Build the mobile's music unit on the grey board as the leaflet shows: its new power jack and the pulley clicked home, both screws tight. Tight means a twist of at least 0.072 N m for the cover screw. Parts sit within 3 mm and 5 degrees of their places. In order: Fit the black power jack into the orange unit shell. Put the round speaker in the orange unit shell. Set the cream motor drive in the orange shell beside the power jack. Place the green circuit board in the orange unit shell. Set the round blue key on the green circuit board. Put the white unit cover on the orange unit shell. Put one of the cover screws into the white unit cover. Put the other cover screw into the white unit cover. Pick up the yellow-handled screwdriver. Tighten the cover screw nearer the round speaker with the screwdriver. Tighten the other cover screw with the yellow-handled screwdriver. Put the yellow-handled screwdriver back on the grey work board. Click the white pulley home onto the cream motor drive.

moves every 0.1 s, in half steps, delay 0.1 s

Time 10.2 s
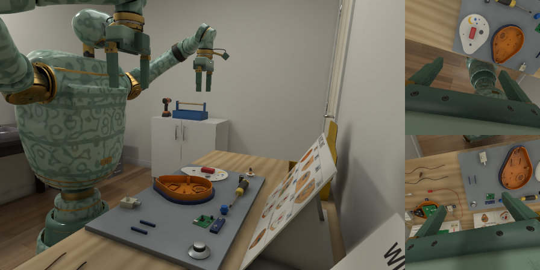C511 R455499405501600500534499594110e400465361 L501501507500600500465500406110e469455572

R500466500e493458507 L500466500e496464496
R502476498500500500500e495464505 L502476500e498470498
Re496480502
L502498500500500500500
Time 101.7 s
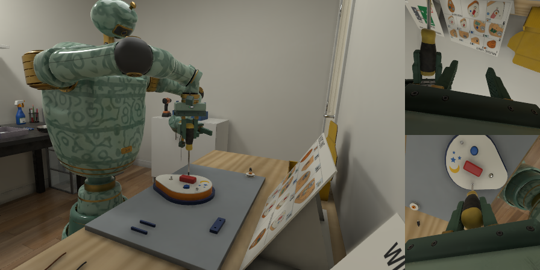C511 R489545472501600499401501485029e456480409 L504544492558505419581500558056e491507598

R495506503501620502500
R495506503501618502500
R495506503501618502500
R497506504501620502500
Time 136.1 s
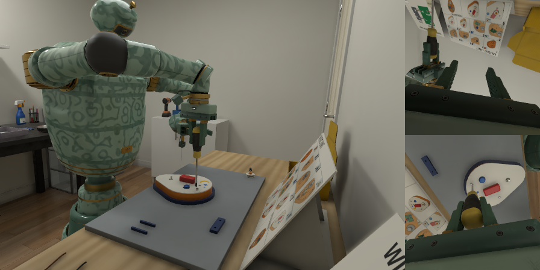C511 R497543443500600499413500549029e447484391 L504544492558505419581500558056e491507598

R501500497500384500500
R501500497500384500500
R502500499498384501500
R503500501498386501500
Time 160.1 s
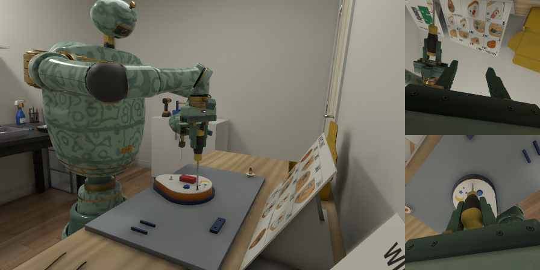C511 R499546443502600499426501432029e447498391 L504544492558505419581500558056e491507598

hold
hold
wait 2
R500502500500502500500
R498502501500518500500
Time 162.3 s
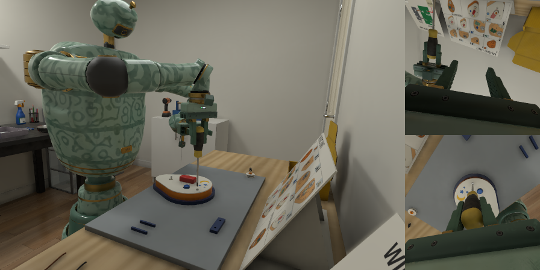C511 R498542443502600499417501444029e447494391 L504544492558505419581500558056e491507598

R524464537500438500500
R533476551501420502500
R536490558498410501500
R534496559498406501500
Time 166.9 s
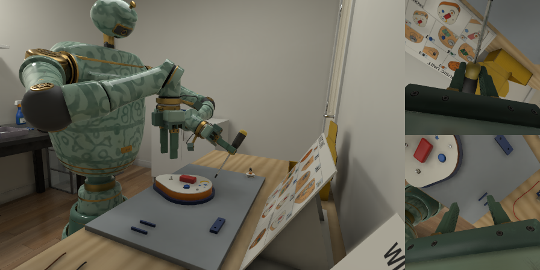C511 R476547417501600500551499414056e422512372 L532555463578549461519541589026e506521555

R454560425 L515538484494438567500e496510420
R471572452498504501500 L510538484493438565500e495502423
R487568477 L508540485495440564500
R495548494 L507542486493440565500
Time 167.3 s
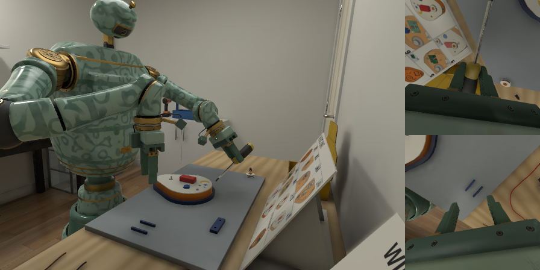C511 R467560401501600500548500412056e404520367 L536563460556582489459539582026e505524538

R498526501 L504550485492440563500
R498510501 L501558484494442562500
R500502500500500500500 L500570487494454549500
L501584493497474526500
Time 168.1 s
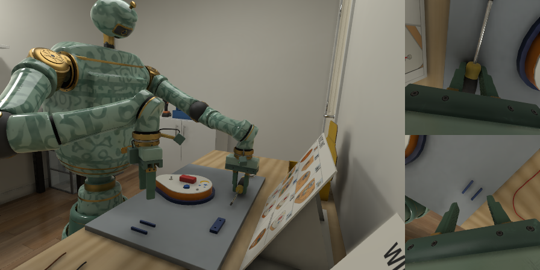C511 R466567400500600500547500412056e402525368 L537589455499600501409499541026e497525514

L503506501
hold
hold
hold
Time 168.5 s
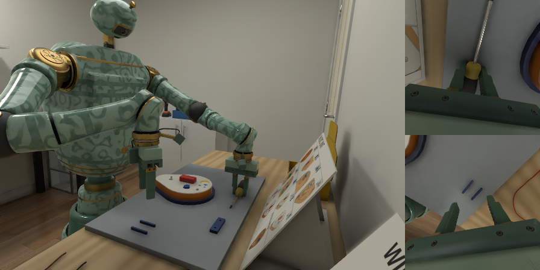C511 R466567400500600500547500412056e402525368 L537591455500600500409500542026e497525514

L501500502499500498524
hold
hold
hold
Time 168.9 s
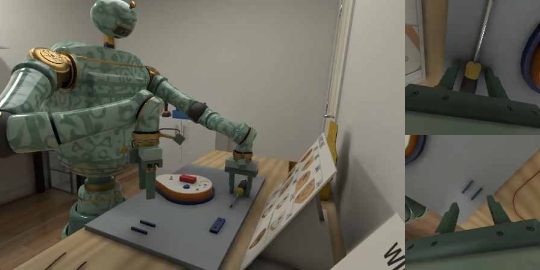C511 R466567400500600500547500412056e402525368 L537591455501600500409501542050e497525515

L500490500
L500474500
L502444504500498500500
L503414512500496500500
L514408535500484500500
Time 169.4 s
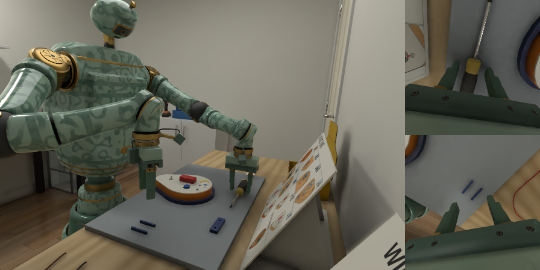C511 R466567400500600500547500412056e402525368 L538585455501600500409501541050e499524517

L528426569501466502500
L537454593499450503515e532482587
L539480603500440500500
L538492604500434500500
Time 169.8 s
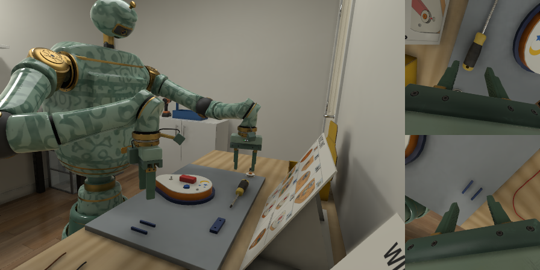C511 R466567400500600500547500412056e402525368 L543570468501600500402501520064e505520530

L537498602501432502500
L539502601501434502500
L539510603500436500500
L534528592500444500500
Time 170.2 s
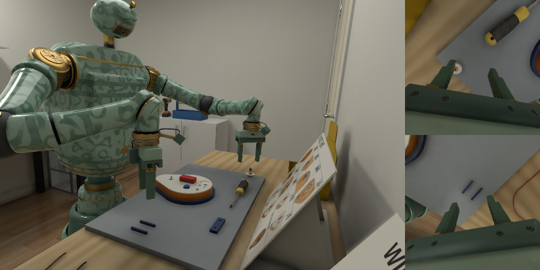C511 R466567400500600500547500412056e402525368 L551569489501600500404500472065e507519548

L523550569500458500500
L513558538502474499500
L505546515502488499500
L499526503
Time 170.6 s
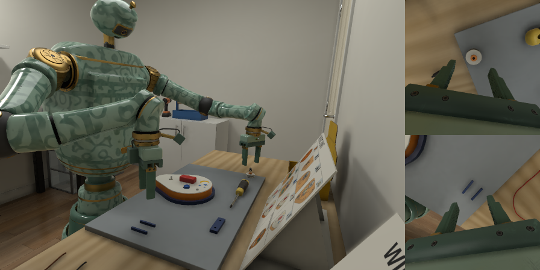C511 R466567400500600500547500412056e402525368 L556577503500600500417500444065e506522556

L498510501
hold
hold
hold
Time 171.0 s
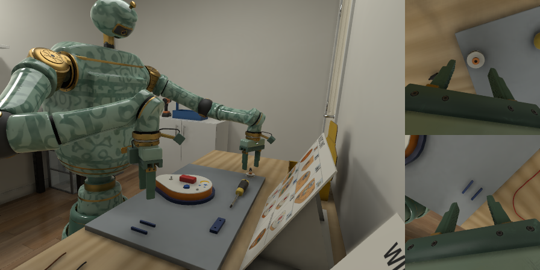C511 R466567400500600500547500412056e402525368 L557582504500600500419500441065e505523556

L499510494
L500522487
L500532487
L500536491
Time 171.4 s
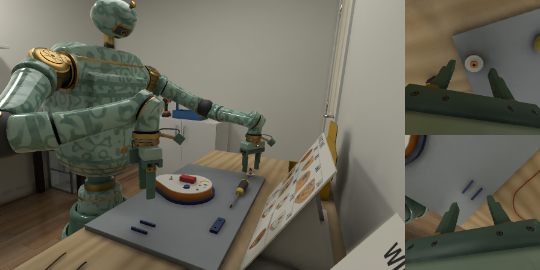C511 R466567400500600500547500412056e402525368 L557585503500600500419500441065e505524554

L499530498
L500518500
L498508501
hold
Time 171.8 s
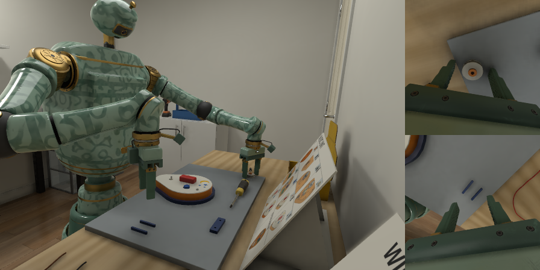C511 R466567400500600500547500412056e402525368 L557591502500600500419500441065e504526551

hold
hold
L500500500500500500460
L500500500500500500460
L501500502500500500460
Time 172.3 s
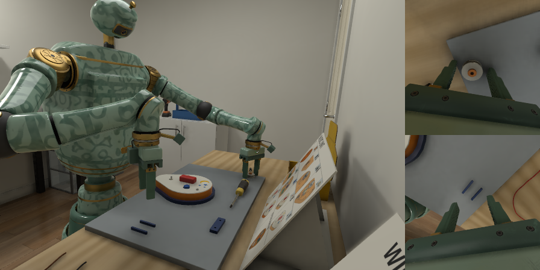C511 R466567400500600500547500412056e402525368 L557591502500600500419500441044e504526551

L501500502500500500490
L501500502500500500490
L498500501500500500490
hold
hold
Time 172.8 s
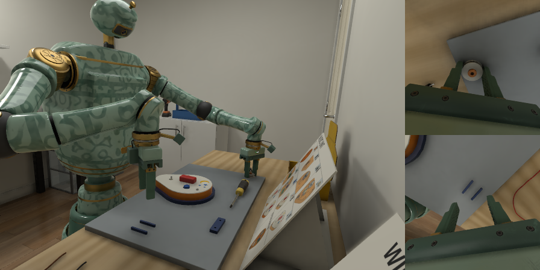C511 R466567400500600500547500412056e402525368 L557591502500600500419500441038e504526551

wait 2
L500500500
L500496500
L500482500
L500460500
L492426497
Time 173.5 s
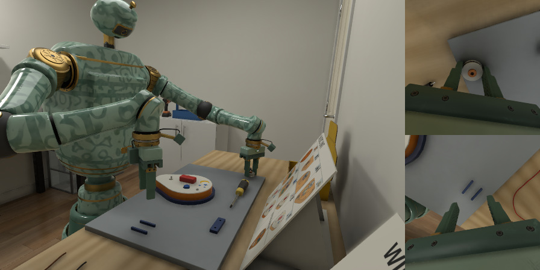C511 R466567400500600500547500412056e402525368 L557589502500600500419500441038e504526551

L480402490
L449410475
L415436460
L391466452
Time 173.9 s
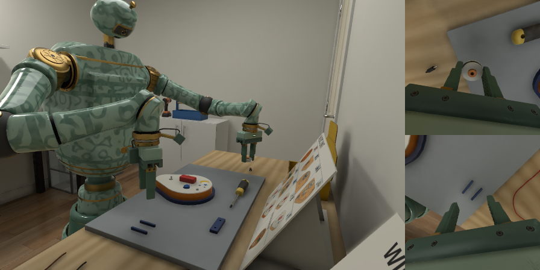C511 R466567400500600500547500412056e402525368 L549571498501600500419501441038e506520557

L382486447
L382496445
L382498445
L379500444
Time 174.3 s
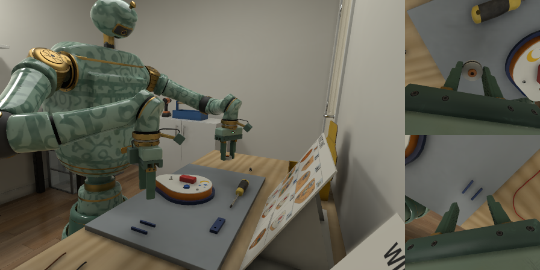C511 R466567400500600500547500412056e402525368 L525568487501600500419501441038e506520558

L377500445498500501500
L377498445
L380498446
L380502446e495510427
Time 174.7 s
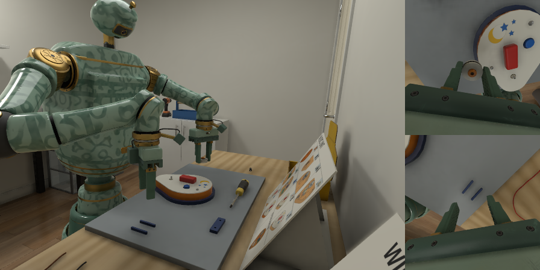C511 R466567400500600500547500412056e402525368 L500568476501600500419501441038e507520550

L382508447e488514422
L400522456e481522432
L425536467e477532451
L457542483
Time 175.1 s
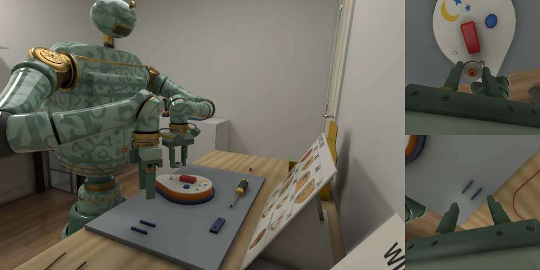C511 R466567400500600500547500412056e402525369 L480571467501600500419501441038e505523534

L484534494
L498518501
hold
hold
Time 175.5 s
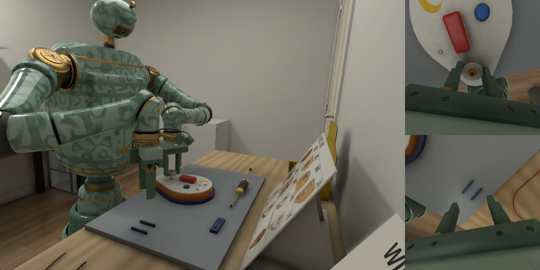C511 R466567400500600500547500412056e402525368 L474578465500600500419500441038e501528532

hold
L498500501
L497502499500502500500
L496504497
L497508499
L498510501
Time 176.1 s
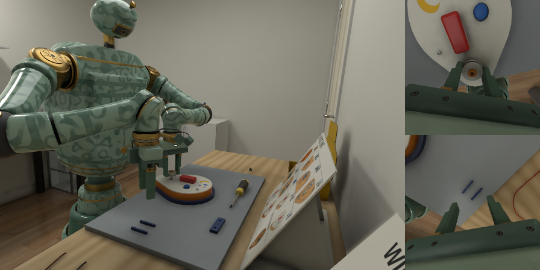C511 R466567400500600500547500412056e402525368 L474578464500600500418500442038e501529531

L500512500
L500508500
L498504501
hold
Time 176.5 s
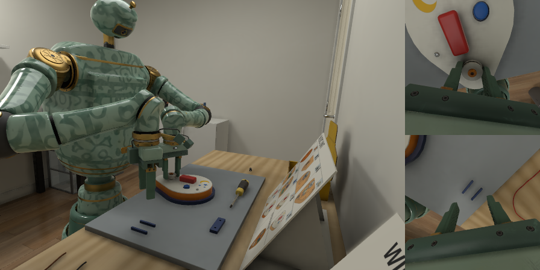C511 R466567400500600500547500412056e402525368 L474581464500600500419500442038e500530532

hold
hold
L500506500
L500514500
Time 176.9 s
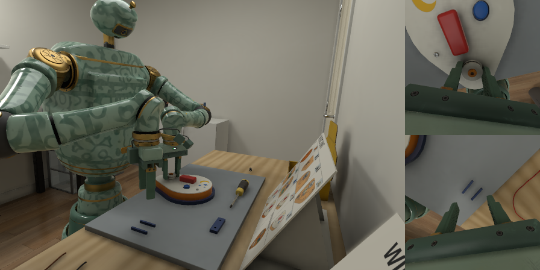C511 R466567400500600500547500412056e402525368 L474581464500600500418500442038e500530532

L498514501
L498516501
hold
hold
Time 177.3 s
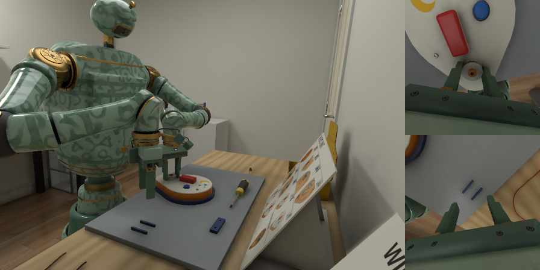C511 R466567400500600500547500412056e402525369 L474582464501600500419500442038e500531532

L498506501
L498498501
L498494501
hold
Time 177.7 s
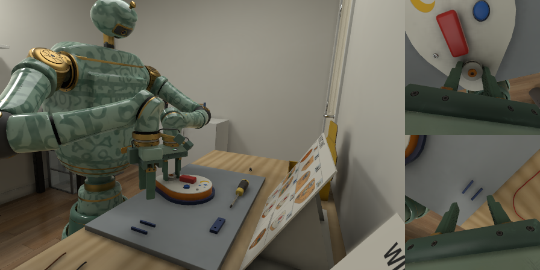C511 R466567400500600500547500412056e402525368 L474582464501600500418500442038e500531532

L498500501
L498504501
L498504501
hold
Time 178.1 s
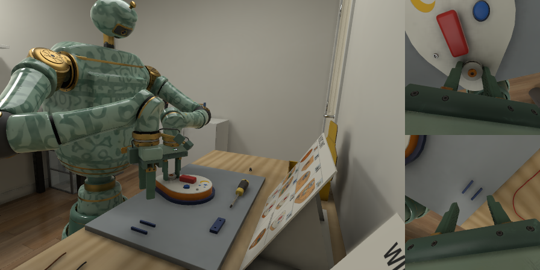C511 R466567400500600500547500412056e402525368 L474582464501600500419500442038e500531532

hold
L498502501500500500510
L498502501500500500509
hold
hold
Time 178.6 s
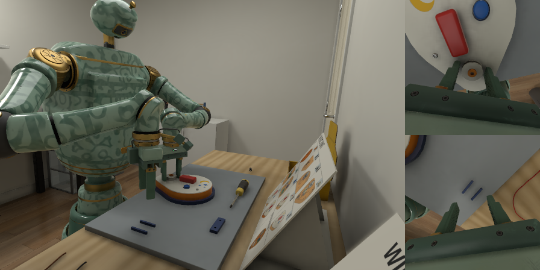C511 R466567400500600500547500412056e402525368 L474582464501600500418500442047e500531532

L501490502
L501472502
L510448513e519470507
L529428533
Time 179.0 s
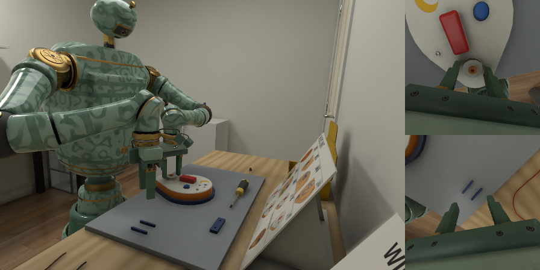C511 R466567400500600500547500412056e402525368 L474580464501600500419500442047e501529532

L550430560501502502500
L568446585
L579464598501502502540e512470616
L581472601500502500540e499478620
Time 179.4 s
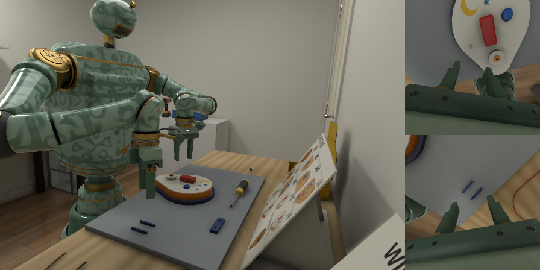C511 R466567400500600500547500412056e402525368 L486565479500600499418500443047e507519544

L577476599502500499540e491478612
L570478589502500499530e485476595
L556484569e485480571
L537490547e488488545
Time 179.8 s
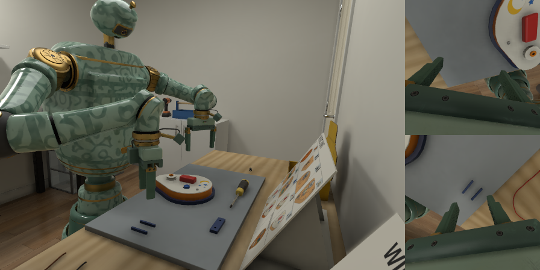C511 R466567400500600500547500412056e402525368 L501560498500600499417500444110e506515568

L519494526
L508496512
L502498504502500499500
L500500500
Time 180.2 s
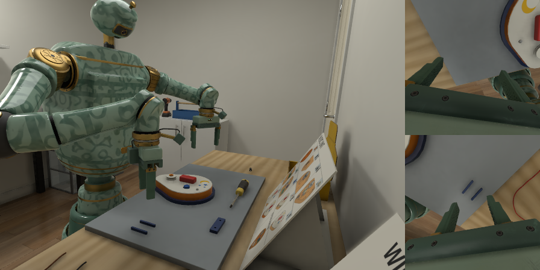C511 R466567400500600500547500412056e402525368 L505559502500600499417500444110e504513575

hold
hold
hold
hold
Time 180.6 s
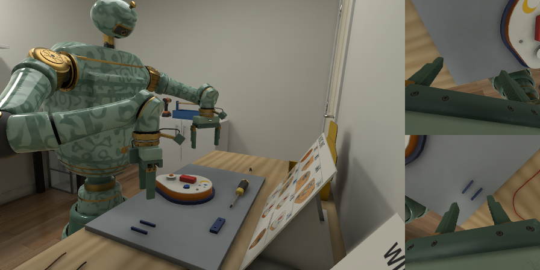C511 R466567400500600500547500412056e402525368 L505559502500600500417500444110e504513575

hold
hold
hold
hold
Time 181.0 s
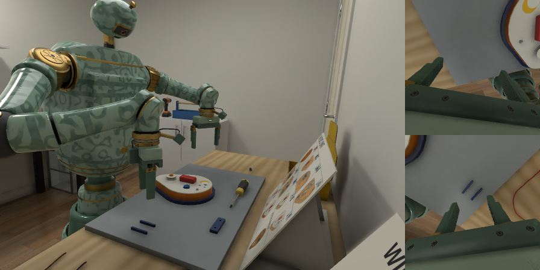C511 R466567400500600500547500412056e402525368 L505559502500600500417500444110e504513575

done
